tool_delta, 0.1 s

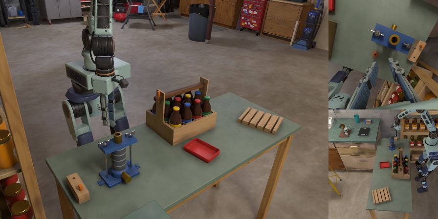R -188 549 892, 1 100 1, -27 1 -96, 34. Base. Camera 779, 2 49 87, 100 -5 0

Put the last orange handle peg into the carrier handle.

R486539505499500518500 B500500500
